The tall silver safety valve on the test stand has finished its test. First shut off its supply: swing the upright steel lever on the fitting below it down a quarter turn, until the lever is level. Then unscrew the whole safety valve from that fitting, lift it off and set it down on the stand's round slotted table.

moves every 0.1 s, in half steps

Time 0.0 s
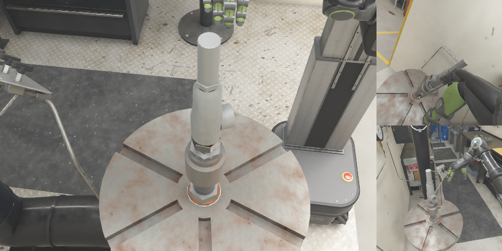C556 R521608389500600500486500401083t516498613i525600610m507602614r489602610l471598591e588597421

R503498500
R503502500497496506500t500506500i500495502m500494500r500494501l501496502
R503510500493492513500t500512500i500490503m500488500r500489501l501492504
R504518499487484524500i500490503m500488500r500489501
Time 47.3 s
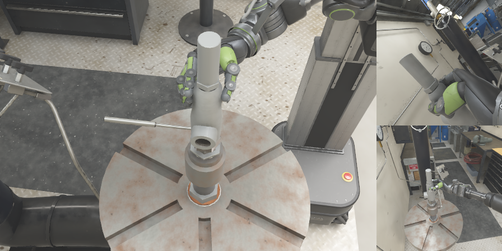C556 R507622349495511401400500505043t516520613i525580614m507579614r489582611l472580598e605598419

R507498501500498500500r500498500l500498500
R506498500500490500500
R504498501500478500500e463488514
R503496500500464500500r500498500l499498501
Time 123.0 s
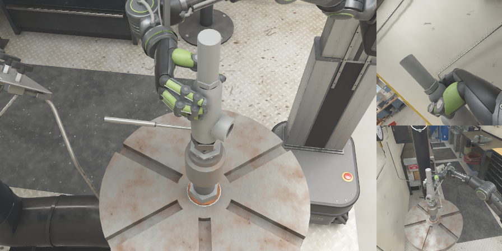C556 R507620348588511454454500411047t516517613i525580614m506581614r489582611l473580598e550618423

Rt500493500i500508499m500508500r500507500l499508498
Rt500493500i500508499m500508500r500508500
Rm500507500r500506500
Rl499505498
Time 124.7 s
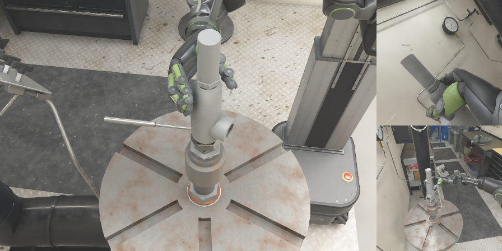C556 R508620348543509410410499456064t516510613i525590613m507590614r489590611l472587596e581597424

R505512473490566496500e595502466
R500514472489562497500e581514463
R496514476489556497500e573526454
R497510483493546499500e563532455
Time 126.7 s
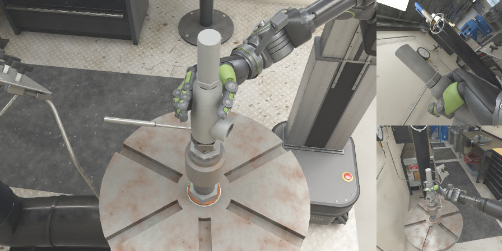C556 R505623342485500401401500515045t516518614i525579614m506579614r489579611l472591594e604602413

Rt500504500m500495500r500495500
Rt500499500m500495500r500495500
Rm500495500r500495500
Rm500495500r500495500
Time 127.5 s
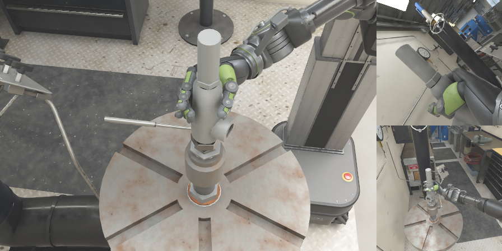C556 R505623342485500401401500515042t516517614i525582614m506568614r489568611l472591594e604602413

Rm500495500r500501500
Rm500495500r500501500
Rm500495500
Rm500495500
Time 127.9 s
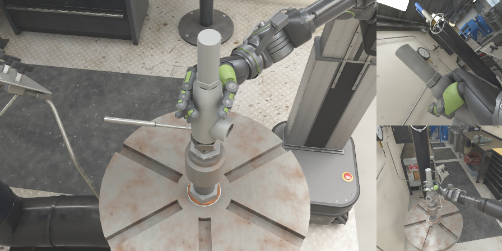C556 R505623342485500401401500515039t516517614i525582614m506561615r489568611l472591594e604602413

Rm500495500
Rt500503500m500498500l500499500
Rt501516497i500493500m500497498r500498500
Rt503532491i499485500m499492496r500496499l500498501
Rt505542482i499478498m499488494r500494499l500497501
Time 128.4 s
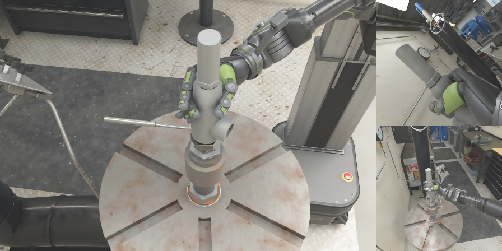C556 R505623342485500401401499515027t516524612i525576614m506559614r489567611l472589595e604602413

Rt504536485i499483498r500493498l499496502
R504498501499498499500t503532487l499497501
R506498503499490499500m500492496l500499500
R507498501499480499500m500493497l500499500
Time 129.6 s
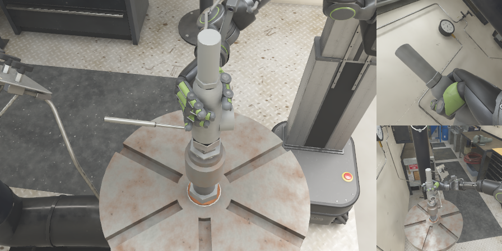C556 R509623342547500412412500453022t516526611i525573614m506555612r489563610l472588596e575598426

R510486504500444500500
R508484506497446500500
R508482506497448500500
R510482507499452501500
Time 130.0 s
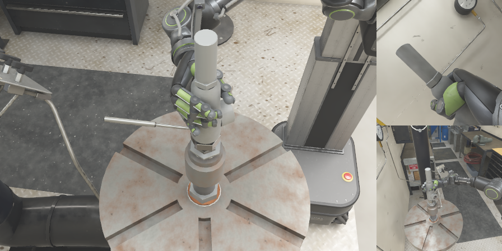C556 R511623342572500431431501428022t516526611i524573614m506554612r489563610l471587596e562605425

R510480507499460501500m500498500l501499500
R510478507497468503500
R510476507497474503500
R510476507499482504500m500496498l501498500
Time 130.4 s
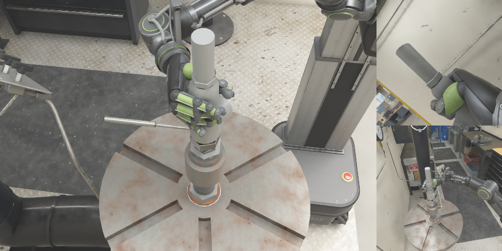C556 R512622343588499453453501412022t516526611i524573614m506556613r489563610l472587596e553614423

R510476507
R510478507
R508476506t504533488m500498499
R507482504
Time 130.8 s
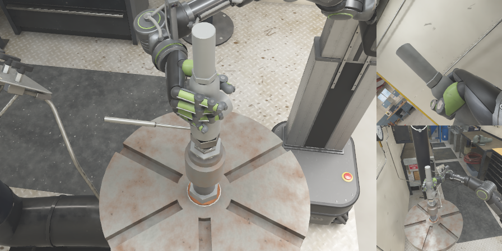C556 R512620344590499456456500410022t516526611i524573614m506555612r489563610l472586596e552616423

hold
hold
hold
R508490506501500504500
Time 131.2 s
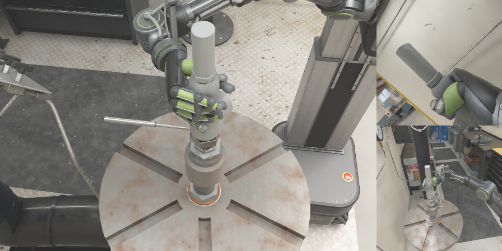C556 R512619344590499456456500410022t516526611i524573614m506555612r489563610l472586596e552616423

R511490509m501499500l501500500
R511490511504500504500
R510490510
Rl501501499
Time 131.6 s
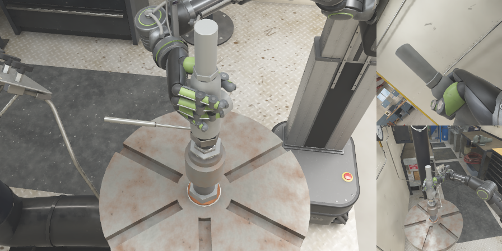C556 R513619344590500456456500410022t515526611i524573614m507556613r489563610l472588595e553615423

hold
hold
R511482511t505532489
R518472521501502504500
R526468536501504504500
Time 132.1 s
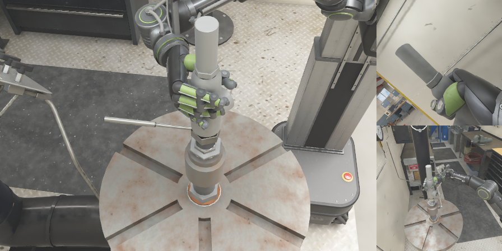C556 R513618345590500456456500410022t515526611i524573614m507556613r489563610l472589595e554613424

R535472547501506504500
R539478560501506504500
R545484568503506503500l500501500
R550492580503506503500e559454520
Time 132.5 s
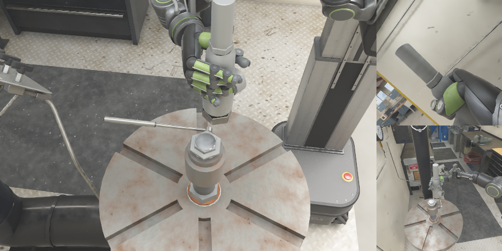C556 R520615355587500451451500413022t515526611i524573614m507556613r489563610l472589595e563602430

R556500585503506503500e568460512
R558516588501508504500t506531489m499499500l500502499e568470498
R557534584501508504500e555478499
R546558573501508504500e533488499
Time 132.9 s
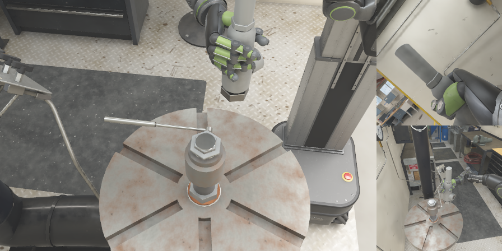C556 R530619371584500446446500416022t515526611i524573614m506557613r489564610l472591594e576595432

R536578557503508503500e507498499
R525594543503506503500e485508493
R519602529503506503500e466518485
R514604517503504503500
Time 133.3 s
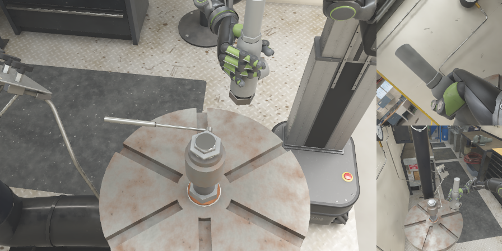C556 R534636380581500441441500419023t515526611i524573614m506557613r489564610l472591594e576596431

R510602510503504503500t507531490i500487498m500497499l500502499
R507598507
R504594504503502503500
R506584503e438542499
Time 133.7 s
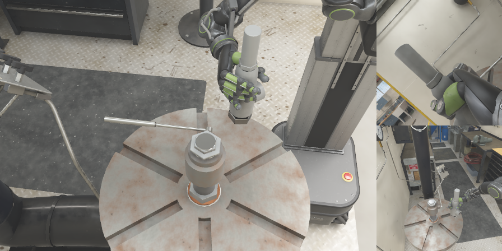C556 R535657381579500439439499421023t515526611i525573614m506557613r489564610l472592594e564602428

R506576503i499487498m500498499l500502499
R506562503
R506554503
R506542503m500499500l500502499
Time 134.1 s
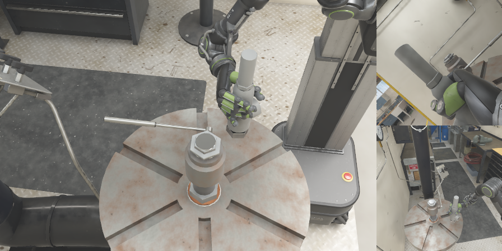C556 R535672381579500439439499421023t515526611i525573614m506556613r489564610l472593593e554610428

R506534503
R504524501
R506518503t508531490m500498499l500503499
R504514504
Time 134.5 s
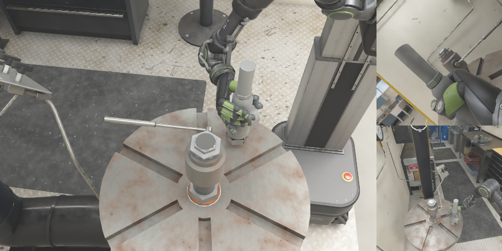C556 R535679381579500439439500421023t515526611i525573614m506557614r489564610l471595592e550615427

R504512504
R503508503t507532489m500496499r499496499l500497501
R504506501
R504504501
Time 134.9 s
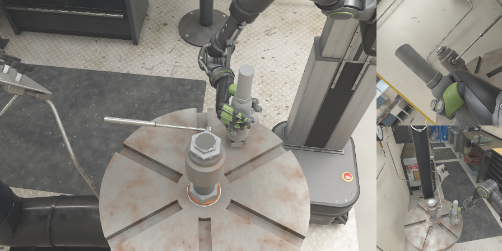C556 R535682381579500439439500421023t515526611i525573614m506556613r488563610l472592594e549617427

R504504501
R504502501i499486498l499500500
R503502503
hold
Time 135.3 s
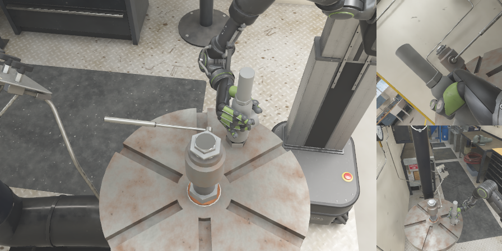C556 R535683380579500439439499421023t517526611i524573614m506556614r488562610l471590595e548618427

R504502504
R504502504503502500500
hold
hold
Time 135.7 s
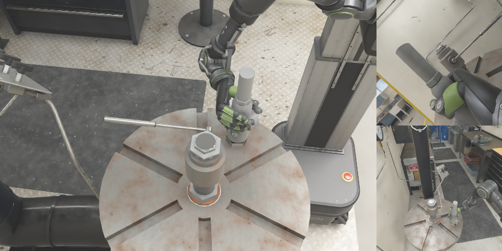C556 R535683380579501439439499421023t517526611i524573614m507556614r488562610l471589595e548618427

R503494503503500503500t504532490m500498499l500502499
hold
hold
hold
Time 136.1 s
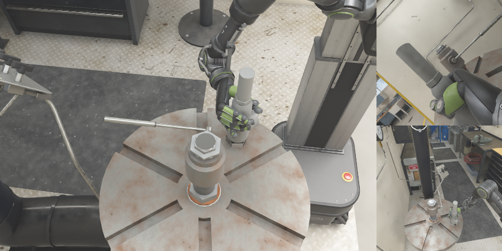C556 R535683380579502439439499421023t516525611i524573614m507557613r488563610l472590595e548617427

R504494501503500503500
Rt505533489r501498500l500503499
hold
hold
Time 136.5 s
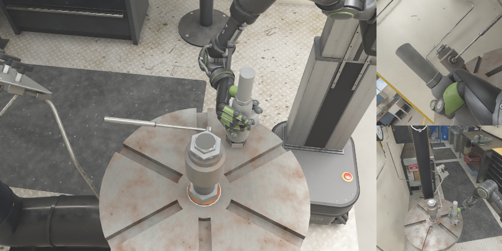C556 R535683381579502439439500421023t516525611i524573614m507557613r489564611l472592594e549617427

R503498503499500501500t503524493i500491499m500498499r500497499l500498501
Rt501507499i500497500m500499500r500499500l500498501
Rt500499500i500501500m500501500r499500500l500499500
R503498500t500499500i500501500m500502500r500502500l500502499
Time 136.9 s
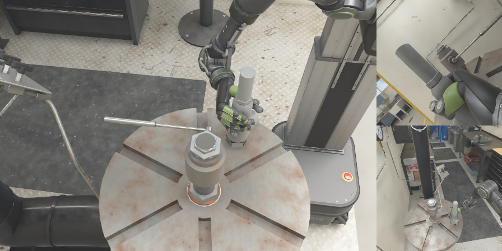C556 R535683381579502439439499421028t516522612i524574614m507557614r488564611l472590595e548618427

Rt500499500i500502500m500502500r500502500
Ri500502500m500503500r500503500l500502499
Rt500496501i500506500m500509501r500509500l499506497
Rt500488501i500512499m500518501r500514501l499506497
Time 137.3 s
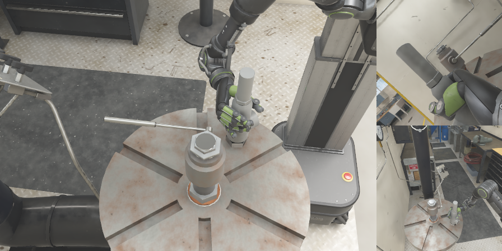C556 R535683381579502439439499421036t516519612i524579614m507563614r488570611l472594593e548617427

Rt501480501i500518498m500529501r500520501
Rt501480501i500521496m500525501r500522500
Ri500513497m500521500r500519500
Rt500495500i501505499m500513499
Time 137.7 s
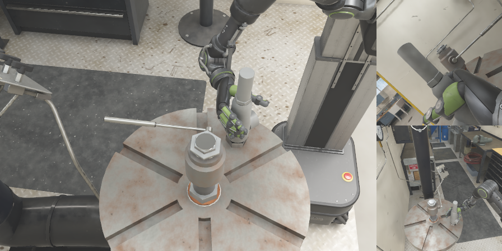C556 R535683381579502439439499421082t516498613i524599610m507593615r488596612l471597591e548617427

R500500503t500501500
R493502510500500497500t500504500r500501500
R486504517499502496500
R477502522499502496500i500499500
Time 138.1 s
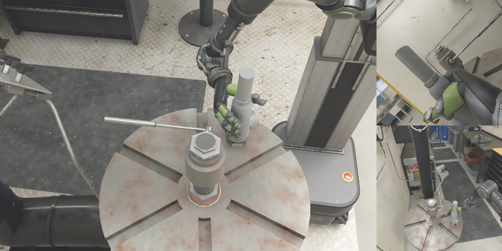C556 R534683382579501439439500421080t517501614i525598611m507598614r488598611l471597591e547618427

R471498525
R464494532
R460494536e483512528
R453494540e477514539
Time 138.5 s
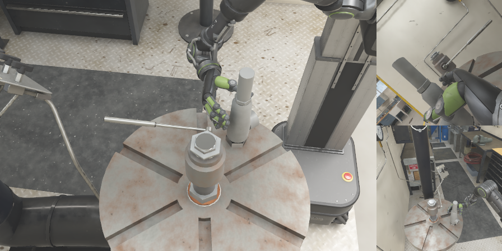C556 R526683389579500438438500421079t517502613i525597611m507598614r488598611l471597591e545621430

R446490545e478518535
R440482547e483518525
R442470546
R449450539l500499500
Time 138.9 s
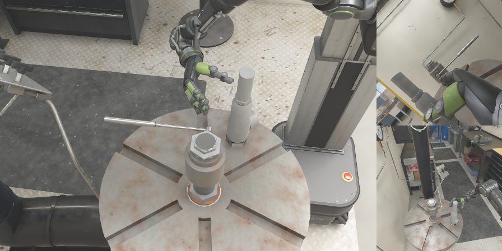C556 R514679398579500438438500421079t517502613i525597611m507598614r488598611l471597591e542623436

R457432533l500498501
R469422525
R479422518l500499501
R484430513
